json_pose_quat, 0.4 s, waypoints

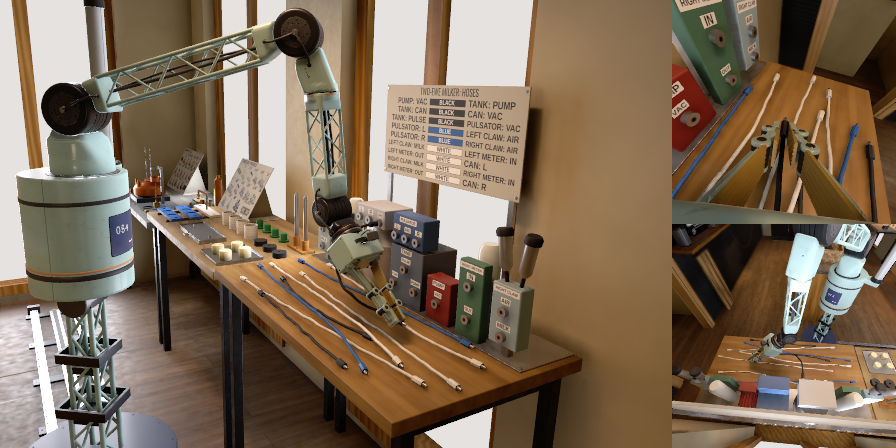R 931 -122 68, 56 -45 -70, -62 -78 1, 14. Base. Camera 948 -1480 639, -12 96 -24, 99 13 2
{"arm": {"position": [0.931, -0.122, 0.068], "rotation": [0.130, 0.871, -0.303, 0.364], "gripper": 0.014}, "base": [0.000, 0.000, 0.000]}

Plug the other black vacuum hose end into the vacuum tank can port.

{"arm": {"position": [0.935, -0.100, 0.116], "rotation": [0.043, 0.919, -0.106, 0.377], "gripper": 0.000}}
